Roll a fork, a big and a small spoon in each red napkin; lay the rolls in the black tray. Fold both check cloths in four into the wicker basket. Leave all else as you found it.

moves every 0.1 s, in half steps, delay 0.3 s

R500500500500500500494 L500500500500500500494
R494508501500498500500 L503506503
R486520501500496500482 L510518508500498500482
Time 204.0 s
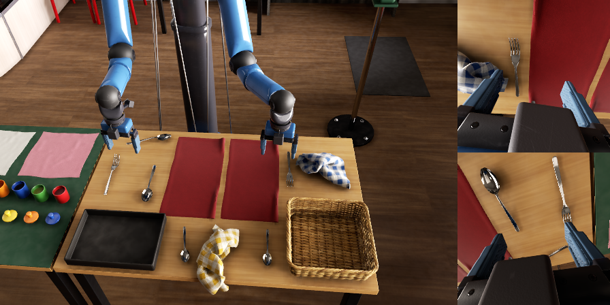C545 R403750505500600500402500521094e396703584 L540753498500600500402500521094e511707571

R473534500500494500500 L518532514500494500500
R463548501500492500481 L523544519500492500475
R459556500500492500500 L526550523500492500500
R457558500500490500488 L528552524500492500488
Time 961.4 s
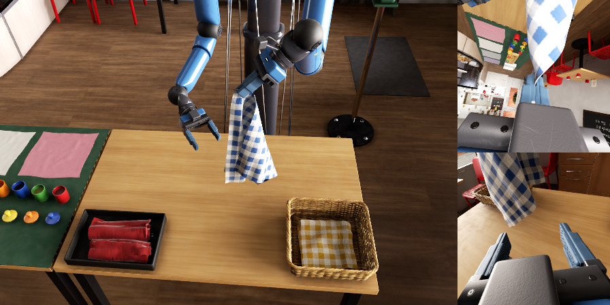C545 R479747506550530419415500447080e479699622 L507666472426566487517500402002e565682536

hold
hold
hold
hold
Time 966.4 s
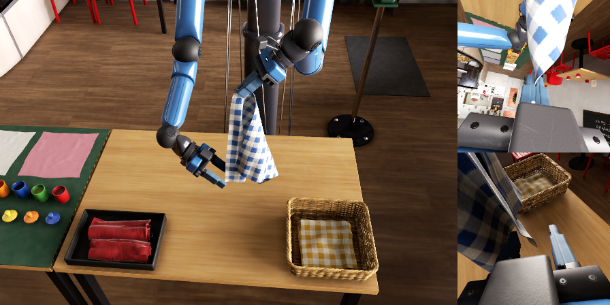C545 R498743460579550465459500409045e464681553 L507666472426566487517500402002e565682536

R502500500
R500500502
hold
R500500502500498500491
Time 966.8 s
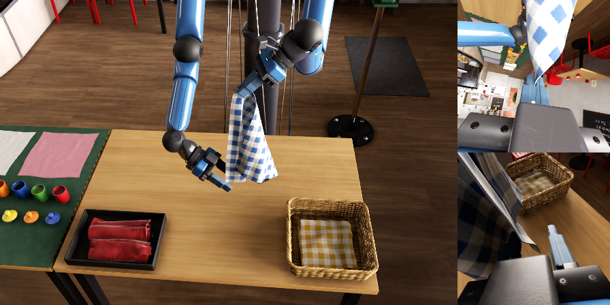C545 R501746459579550465459500409045e465679550 L507666472426566487517500402002e565682536

hold
R502500500500500500482
hold
R502500501500500500475
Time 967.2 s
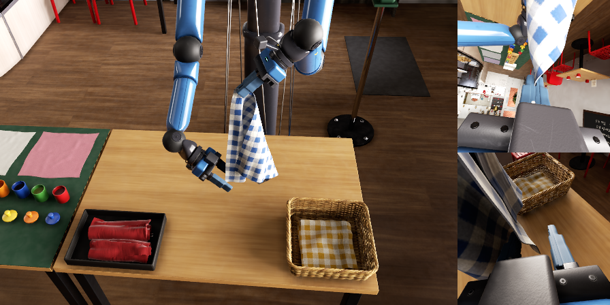C545 R501746459579550465460500408045e465679549 L507666472426566487517500402002e565682536

hold
R502502501500500500492
hold
R502500501500500500495
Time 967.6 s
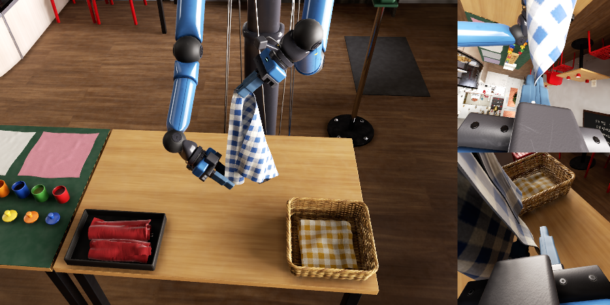C545 R502746459579550465460500408018e465679549 L507666472426566487517500402002e565682536

R502500501500500500495
hold
hold
R500500500
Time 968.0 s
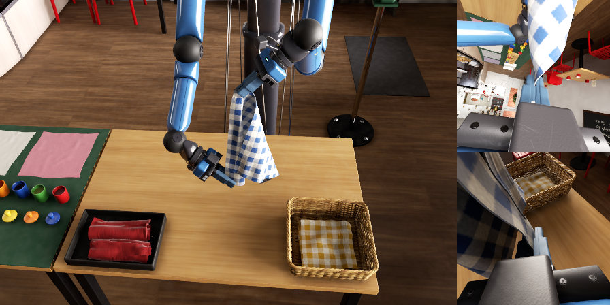C545 R502747459579550465460500409006e465679549 L507666472426566487517500402002e565682536

hold
hold
hold
hold
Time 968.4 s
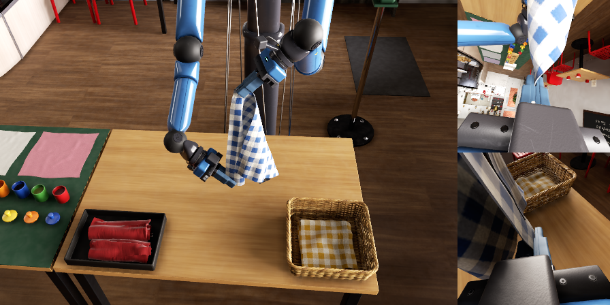C545 R502747460579550465460500408006e465679549 L507666472426566487517500402002e565682536

hold
hold
hold
hold
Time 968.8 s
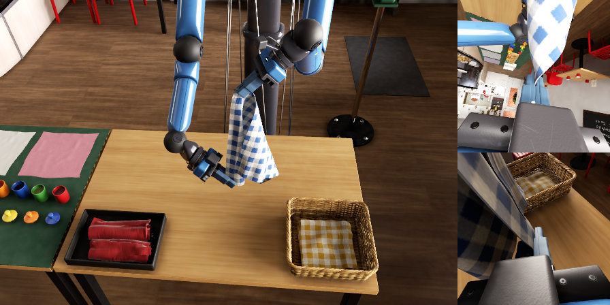C545 R502747459579550465460500408006e465678549 L507666472426566487517500402002e565682536

R497492497497498505500 L507502504500498500500
R494484493492494510500 L517506510500494498500
R491478490489488515500 L527512516498492499500
R491472488488486517500 L533514519498490499500
R490470486486486520500 L536516520497490497500
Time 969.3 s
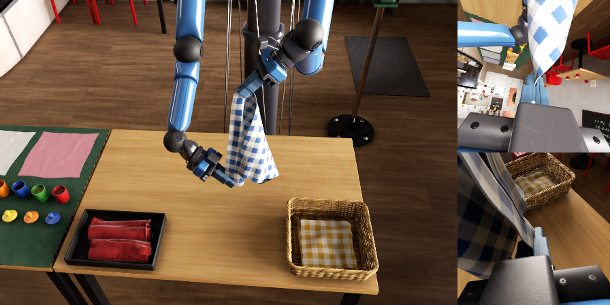C545 R502746459578552465462496408006e465679550 L509667473427566485519500402002e566684537

R491472488486486520500 L538518520497490497500
R492468485486486520500 L538518520497490497500
R495468487486484520500 L536518520497490497500
R497470488486484520500 L538518520497488497500
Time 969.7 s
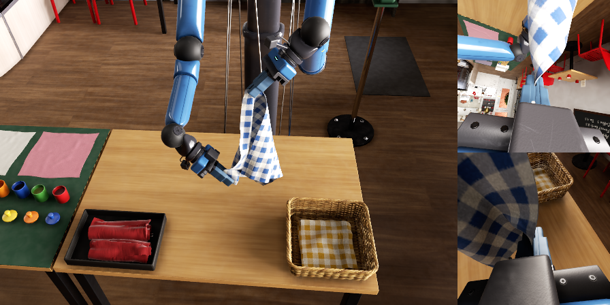C545 R500740456574559468472484405006e465679550 L515670476429567479526497403002e569687542

R498470490486486518500 L540518519497488497500
R499468494486486518500 L538518520497490497500
R497468497486486520500 L540518521497490497500
R499468496488486519500 L540520521497490497500
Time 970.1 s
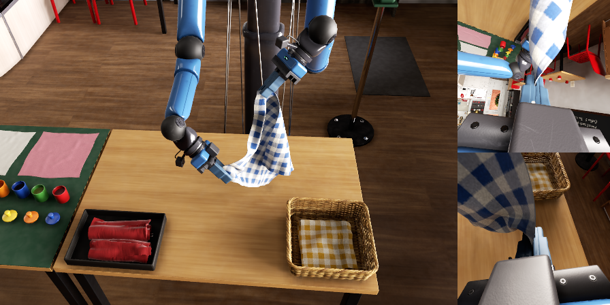C545 R498733453568567470486471405006e466679549 L524674480432568471534494406002e572692551

R501468498488488517500 L540520521498490499500
R501466498488488517500 L542520521498490499500
R504468499488486517500 L542522521497490497500
R508464498487486515500 L542522521497490497500
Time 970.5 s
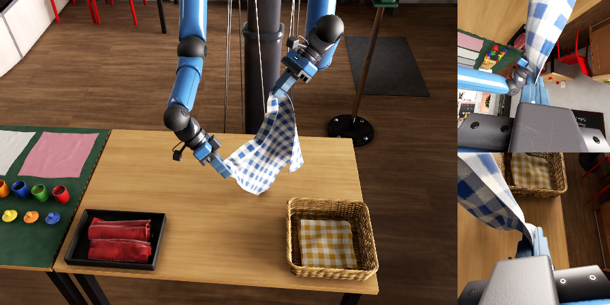C545 R498726452561573470501461408006e468679549 L533678485436568465541491409002e576695559

R510466500487486515500 L542522521497490497500
R512466499488488517500 L544522520497490497500
R516466498488488517500 L544522520497490497500
R520464497488488517500 L544524520497492497500
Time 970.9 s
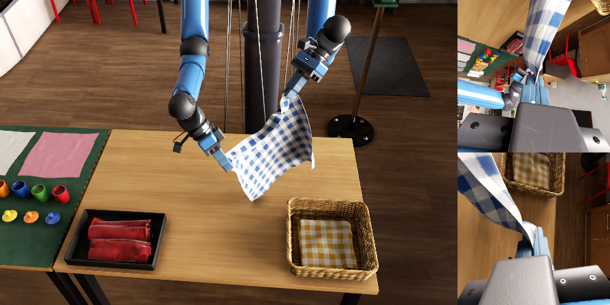C545 R499719452554578468516454413006e470680550 L543683489440569458548488413002e578698570

R520464497490488517500 L546524522498492499500
R522464497489488515500 L548524521498490499500
R524464498489488515500 L546524520497490497500
R526464498487488515500 L546526522497490497500
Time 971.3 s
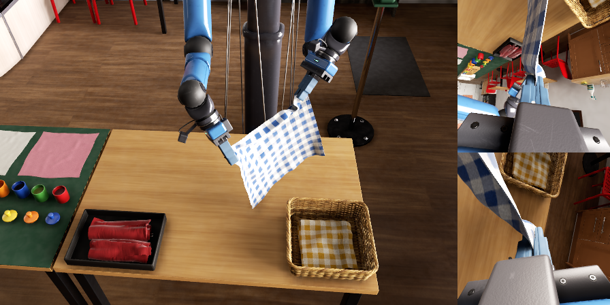C545 R503711451546582466531449419006e474679550 L553689493445569453553485416002e579700580

R526464498488488517500 L546526522497490497500
R524468498491488514500 L544524520497492497500
R522470499493490512500 L539520517498492499500
R516478498492494510500 L530516513500494498500
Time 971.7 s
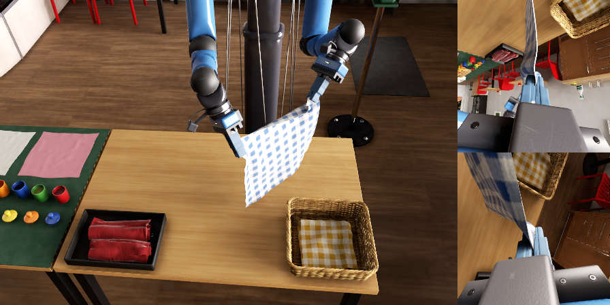C545 R508703450539584463544447428006e478678548 L563694498449568447559483421002e578700591

R510484498495496505500 L521512509501496498500
R501492498499498502500 L512506505501498498500
L505502503
hold
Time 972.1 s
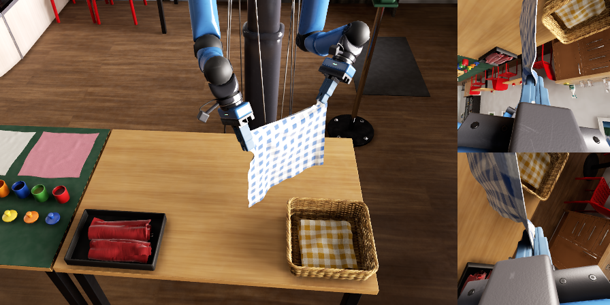C545 R514697450534585460554448434006e482677547 L571699501453568443562481424002e575699599

hold
hold
hold
hold
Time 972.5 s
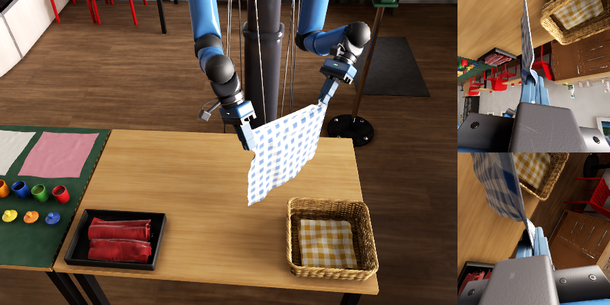C545 R514697450533586460555448434006e483677547 L572699501453567443563480425002e575699599

hold
hold
hold
hold
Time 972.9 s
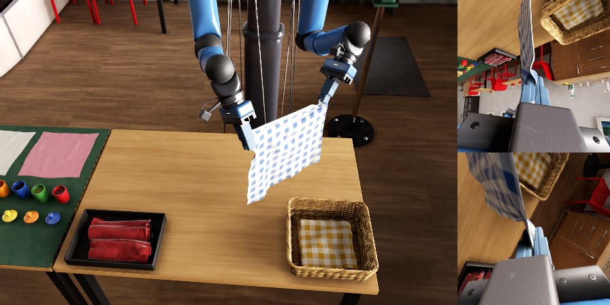C545 R514697450533585460555448434006e483677547 L572699501453567443563480425002e575699599

hold
hold
hold
hold
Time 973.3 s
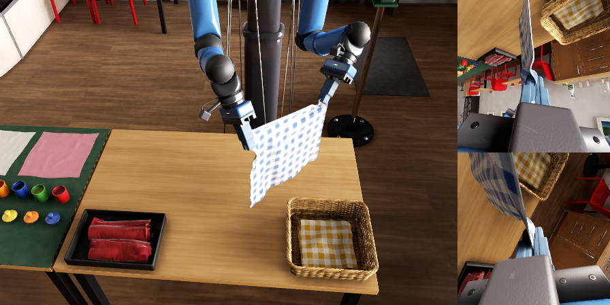C545 R514697450533585460555448434006e483677547 L572699501453567443563480425002e575699599

hold
hold
hold
hold
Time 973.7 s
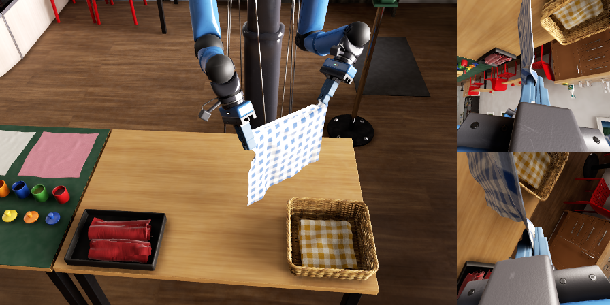C545 R514697450533585460555448434006e483677547 L572699501453567443563480425002e575699599

hold
hold
hold
hold
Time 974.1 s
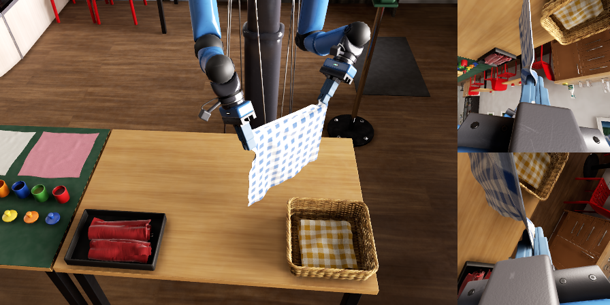C545 R514697450533585460555448434006e483677547 L572699501453567443563480425002e575699599

hold
hold
hold
R491506498 L497508505505498497500
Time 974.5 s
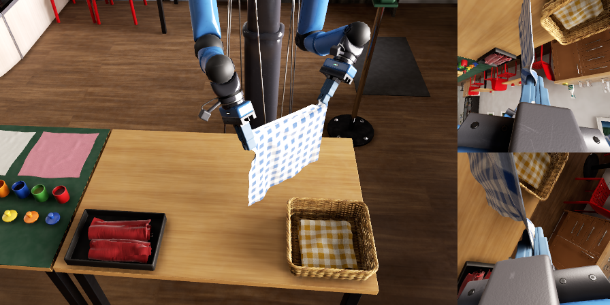C545 R514697450533585460555448434006e483677547 L572699501453567443563480425002e575699599

R485512499 L491516506507498496500
R480520503 L485522506511500495500
R477524506 L479526507513498495500
R475526506 L478528510513498495500
R473524507 L476526510514498497500
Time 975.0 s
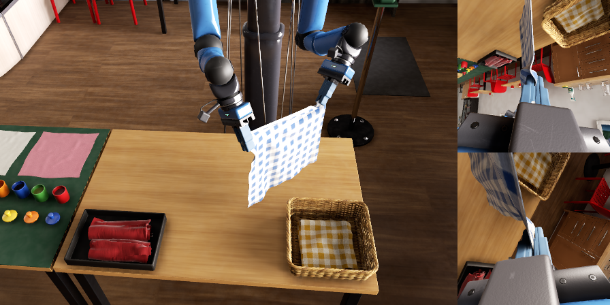C545 R513699451533586460555448434006e482677548 L570701501454570445563482425002e575699600

R473524508 L476526510514498497500
R474524510 L474526510514498497500
R473524515 L473524515512500499500
R471522517500500500500 L471522517510500500500
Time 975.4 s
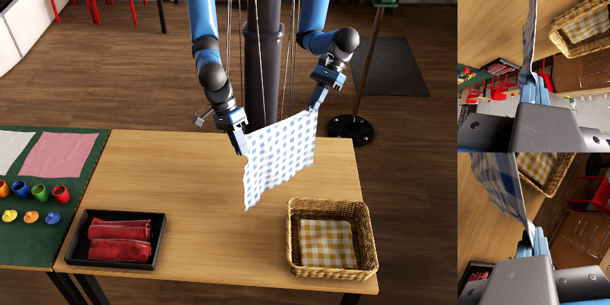C545 R508705453533586460555448434006e480680551 L565707503457576451564487424002e576699601

R470520522 L471520524509500502500
R468518528502500501500 L470520530509500504500
R467520533 L470518536509500504500
R467518535 L469518540507500504500
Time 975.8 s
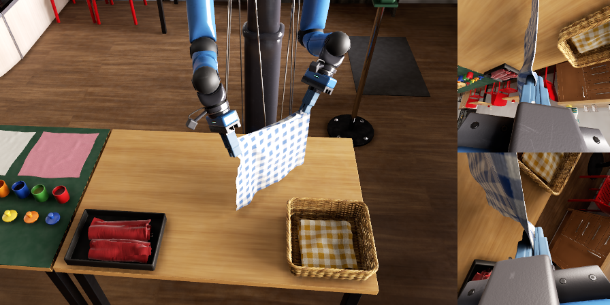C545 R502710457533586460555448434006e477684556 L558713507457580457564493423002e578698605

R466520539502500501500 L469518542505500505500
R466520539 L470518544505500505500
R468520539502500501500 L470520544506500507500
R468520537 L471520542505500505500
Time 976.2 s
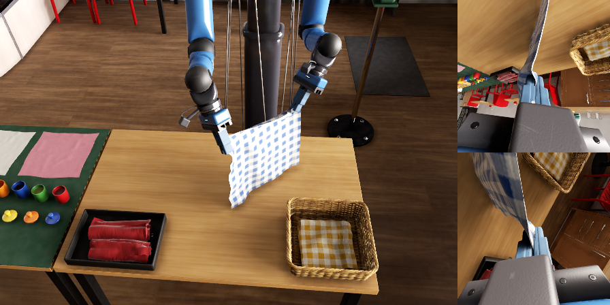C545 R496715465532587461556450434006e474689563 L551717515454580461564499423002e579696613

R471522532504500501500 L474522537505500505500
R472526529 L475524533
R474528527502502501500 L476528530503502503500
R474528527 L476530530503502503500
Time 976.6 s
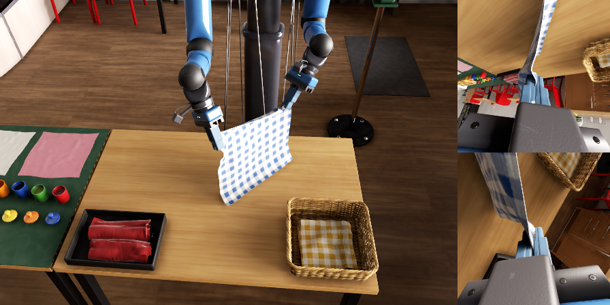C545 R490719473531588463557452433006e472692571 L545722524451579463564504423002e583693623

R474532527 L478532530
R475534525502500501500 L478534530504500501500
R477534522 L478534528
R477536522502500501500 L479536526
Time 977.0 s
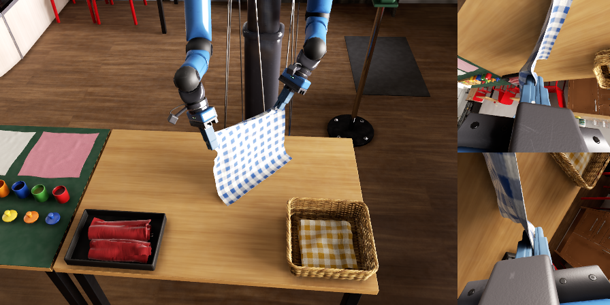C545 R485725478530588463557453432006e471694576 L541727529449578464564506423002e587691627

R480536519502500501500 L483536523
R481534517504500501500 L486534520
R483532514505500503500 L488532517
R487532513 L490532517
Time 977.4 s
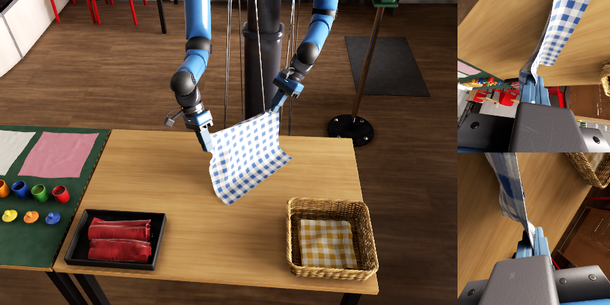C545 R481732484529589465558455432006e471696582 L536735534449578465564507423002e594689630

R488532511505502503500 L491532514504500499500
R488530509507502504500 L493530512
R489528507505500505500 L494530510
R492528508505500505500 L495530512
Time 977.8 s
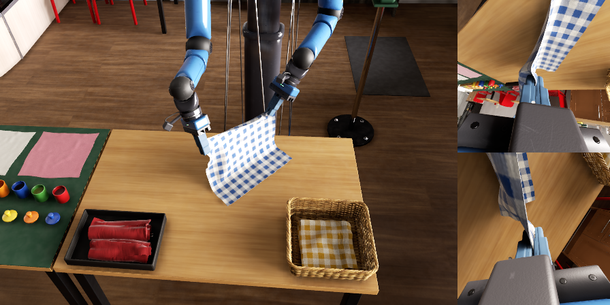C545 R478741487526591468558459430006e470697585 L533742538449578465564508423002e600688629

R493524506505500503500 L496526509
R493522504505500503500 L498522507
R494516501 L499516504
R496510501502502501500 L499512504
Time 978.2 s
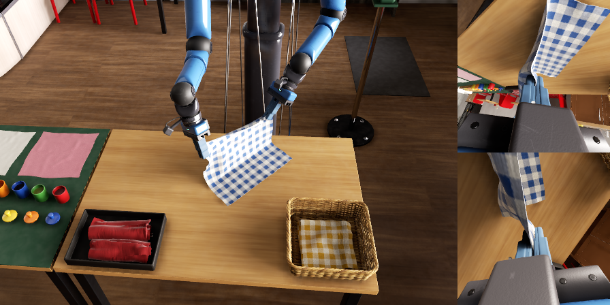C545 R476746489524593472560463429006e471697585 L532748539449579465564508424002e602688628

R498506500
L501504504
R498500499500500500500
hold
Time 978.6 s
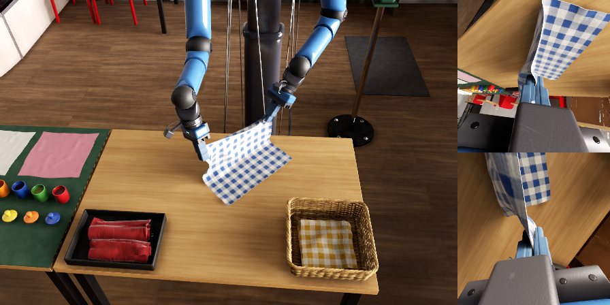C545 R476749490522594474560466428006e471697585 L532751540449579465564508424002e602688627

hold
hold
R500508500505500503500 L501510506
R500520502508500506500 L504520507502500501500
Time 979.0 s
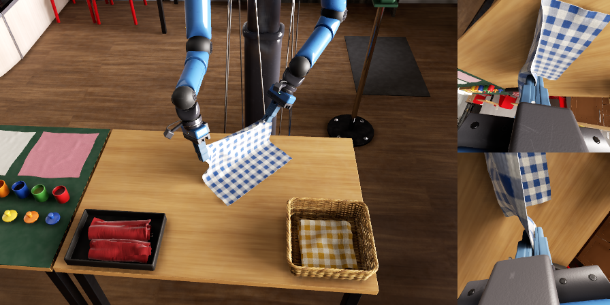C545 R476749490522594474560466428006e471697585 L532751540449579465564508423002e602688627

R503532503510500508500 L506530507503500503500
R507538502513502511500 L509536504503500503500
R508538498515502513500 L511536502503500503500
R510538498515500513500 L511536502503500503500
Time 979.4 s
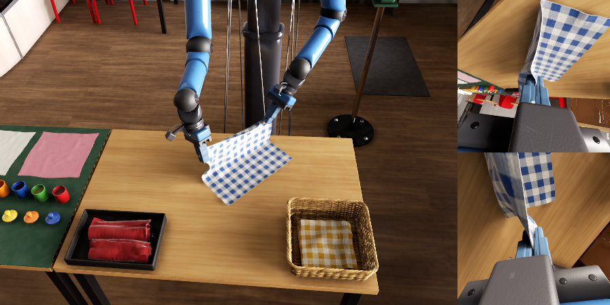C545 R476753490518596479562472427006e471697583 L533755540448578466564509424002e601688628

R511538495515500513500 L512536499505500505500
R512538491515500513500 L515534494508502506500
R517536486515500513500 L518534489508502508500
R519534483515502513500 L520534487508500508500
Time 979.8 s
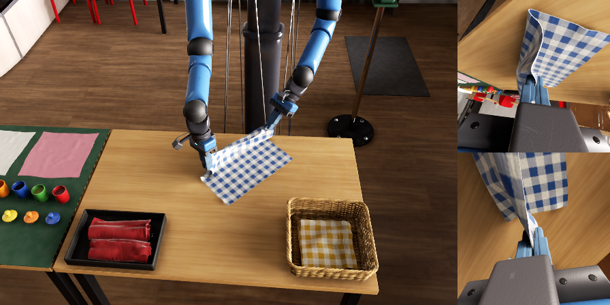C545 R478761490509599489564485424006e473695577 L535762540445577466564512424002e597688628

R518528481513502511500 L519528485508500506500
R519524483511500510500 L519522485508500506500
R513518487508500508500 L516518488507502504500
R508510490507500504500 L510512491505502503500
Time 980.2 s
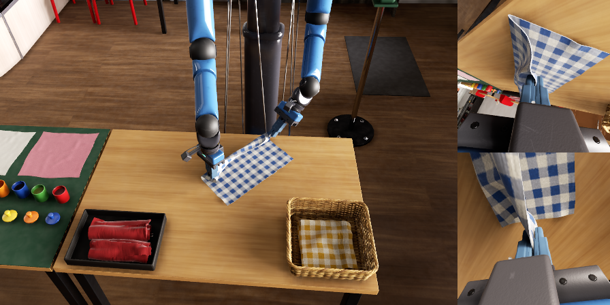C545 R483770486499600501564502423006e477688562 L539770537440575471563521425002e584692626

R503504495
R500500498500502500500 L500502502
R498500500
hold
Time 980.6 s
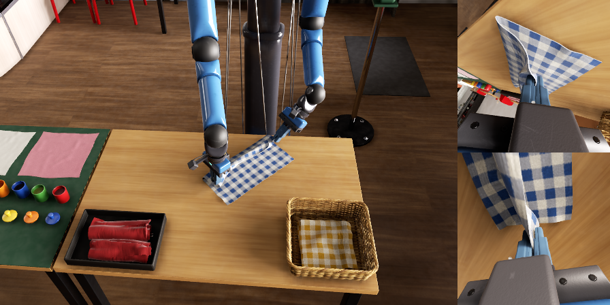C545 R485772484495600506564508424006e479682554 L541772534438574473562525426002e580693622

hold
hold
hold
hold
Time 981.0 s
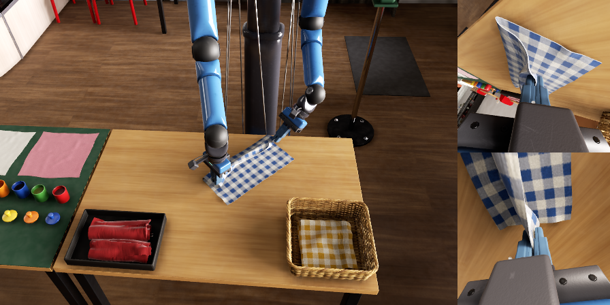C545 R485772484495600506564508424006e479682553 L541772534438574473562525426002e580693622

R498498500e499512504 L500498502e500508502
Re498522509 Le499514506
Re498528509 Le500518508
Re498530509 Le500520508
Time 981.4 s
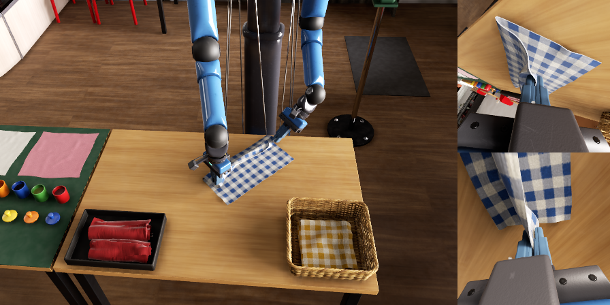C545 R485772484495600506564508424006e479683554 L541772534438574473562524426002e580694622

Re498534511 Le500524510
Re498538511 Le500526510
Re498542511 Le500530510
Re498544509 Le500534510
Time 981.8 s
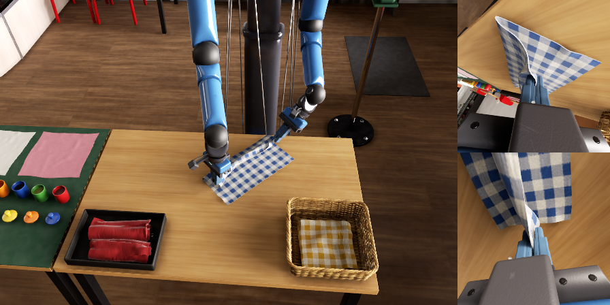C545 R485772484495600506564508424006e479688556 L541772534438574473562524426002e580697624

Re498544507 Le500534510
R498498500e499542506 Le500534510
Re499542504 Le500534508
Re499540502 Le500536508
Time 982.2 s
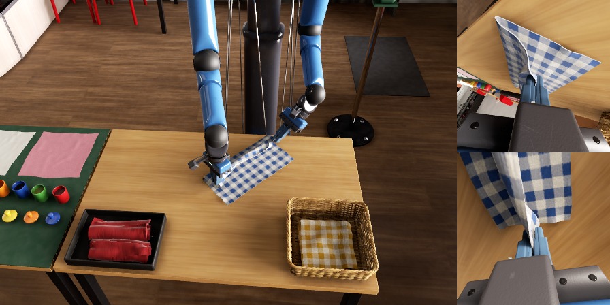C545 R485772484495600506564508424006e479697558 L541772534438574473562524426002e580704626

Re498540500 Le499536506
Re500540500 Le501536506
Re500538498 Le501538504
Re500538498 Le501538504
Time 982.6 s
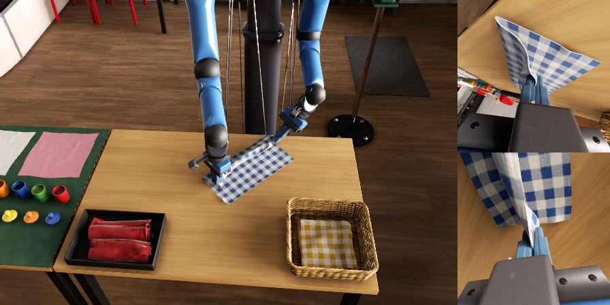C545 R485772484495600506564508424006e479707560 L541772534438574473562525426002e580711628

Re499538496 Le500538502
Re501536496 Le500540502
R498500499e501532494 Le500534500
Re501524494 Le500528500
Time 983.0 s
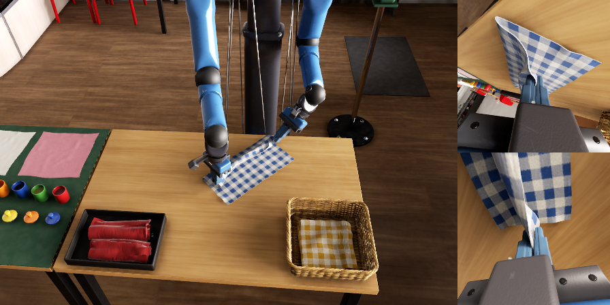C545 R485772484495600506564508424006e479718560 L541772534438574473562525426002e580722630

Re499516496 Le500520498
R498500500e499512496 Le500516498
Re499508496 L500502502
hold
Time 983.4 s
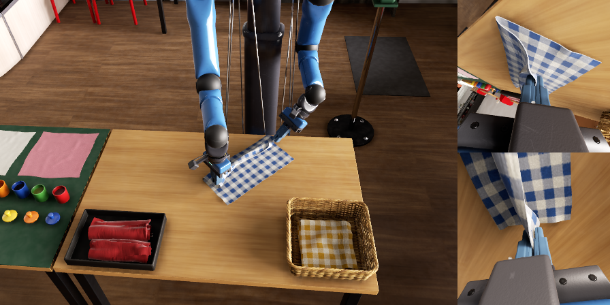C545 R485772484495600506564508424006e479724559 L541772534438574473562525425002e580728630

hold
R498500500
R495490503495500495500 L497496503
R490480509489500490500 L495492503501500498500
R485470514486502485500 L491488504501500496500
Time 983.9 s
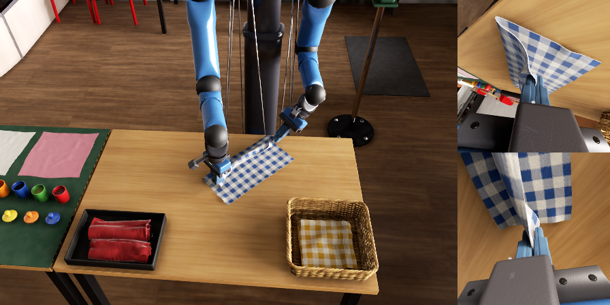C545 R485772484495600506564508424006e479725559 L541772534438574473562525426002e580729630

R484464518481502482500 L489486505501502496500
R482466521479500480500 L489486505
R482470521479500480500 L489486507501500498500
R480474521479500480500 L489488507501500496500
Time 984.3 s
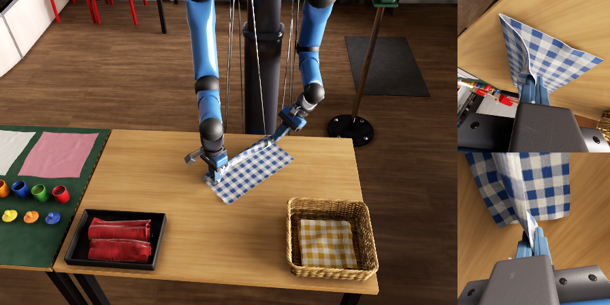C545 R484768486501600498564498423006e476728564 L540771535439575473563524426002e582729630

R478480522479500480500 L489488507
R477484524481502482500 L490490511500502498500
R476484528484502483500 L489490513
R474486529484500485500 L489490515500500498500
